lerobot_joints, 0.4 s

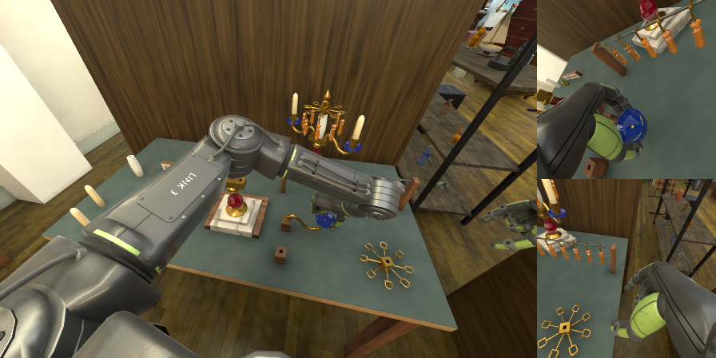R joints 60 72 -51 101 90 -55 34, 519 -303 201, 0 50 -87, 100 0 0, 34, tips 15 13 124, 16 80 126, 6 43 74, -10 40 66, -21 39 59. L joints 94 3 -109 84 69 -100 132, 504 31 87, -1 7 -100, -62 -79 -4, 51, tips 15 -12 124, 24 -78 125, 6 -77 125, -10 -42 56, -22 -42 51. Torso joints 347. Base. Head 24 42. Camera 99 31 573, 68 30 -67, 41 -91 0
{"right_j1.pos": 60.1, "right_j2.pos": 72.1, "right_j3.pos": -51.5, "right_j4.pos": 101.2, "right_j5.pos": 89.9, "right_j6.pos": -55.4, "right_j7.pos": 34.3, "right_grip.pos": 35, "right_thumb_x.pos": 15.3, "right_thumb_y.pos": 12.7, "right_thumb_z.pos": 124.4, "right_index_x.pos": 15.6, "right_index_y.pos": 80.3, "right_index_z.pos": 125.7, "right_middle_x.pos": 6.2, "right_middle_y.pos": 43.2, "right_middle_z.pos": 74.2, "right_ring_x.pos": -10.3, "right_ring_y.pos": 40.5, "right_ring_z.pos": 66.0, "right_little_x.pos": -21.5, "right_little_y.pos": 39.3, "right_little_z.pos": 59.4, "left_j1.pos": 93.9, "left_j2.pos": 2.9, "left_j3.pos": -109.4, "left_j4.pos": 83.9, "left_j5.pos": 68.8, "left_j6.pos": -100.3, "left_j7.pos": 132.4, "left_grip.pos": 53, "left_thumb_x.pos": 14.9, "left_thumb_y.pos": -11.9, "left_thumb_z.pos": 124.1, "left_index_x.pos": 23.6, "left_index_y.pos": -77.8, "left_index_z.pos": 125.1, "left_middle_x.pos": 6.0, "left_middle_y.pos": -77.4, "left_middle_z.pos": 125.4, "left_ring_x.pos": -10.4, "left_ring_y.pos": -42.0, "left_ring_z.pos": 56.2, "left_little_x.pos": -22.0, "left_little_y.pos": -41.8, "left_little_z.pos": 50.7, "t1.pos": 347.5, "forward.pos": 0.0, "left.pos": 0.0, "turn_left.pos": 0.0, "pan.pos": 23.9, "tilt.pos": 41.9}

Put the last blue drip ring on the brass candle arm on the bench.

{"right_j1.pos": 60.0, "right_j2.pos": 72.1, "right_j3.pos": -51.5, "right_j4.pos": 101.2, "right_j5.pos": 89.9, "right_j6.pos": -55.4, "right_j7.pos": 34.3, "right_grip.pos": 35, "right_thumb_x.pos": 15.4, "right_thumb_y.pos": 12.8, "right_thumb_z.pos": 124.5, "right_index_x.pos": 15.6, "right_index_y.pos": 80.3, "right_index_z.pos": 125.7, "right_middle_x.pos": 6.2, "right_middle_y.pos": 43.3, "right_middle_z.pos": 74.3, "right_ring_x.pos": -10.3, "right_ring_y.pos": 40.6, "right_ring_z.pos": 65.5, "right_little_x.pos": -21.2, "right_little_y.pos": 39.3, "right_little_z.pos": 59.2, "left_j1.pos": 93.9, "left_j2.pos": 3.2, "left_j3.pos": -109.4, "left_j4.pos": 84.0, "left_j5.pos": 68.7, "left_j6.pos": -100.2, "left_j7.pos": 132.2, "left_grip.pos": 38, "left_thumb_x.pos": 16.0, "left_thumb_y.pos": -26.9, "left_thumb_z.pos": 122.4, "left_index_x.pos": 22.8, "left_index_y.pos": -70.3, "left_index_z.pos": 124.1, "left_middle_x.pos": 6.0, "left_middle_y.pos": -69.0, "left_middle_z.pos": 123.0, "left_ring_x.pos": -10.6, "left_ring_y.pos": -42.2, "left_ring_z.pos": 56.1, "left_little_x.pos": -21.6, "left_little_y.pos": -41.9, "left_little_z.pos": 50.5, "t1.pos": 347.4, "forward.pos": -0.1, "left.pos": -0.2, "turn_left.pos": 0.0, "pan.pos": 23.9, "tilt.pos": 41.9}
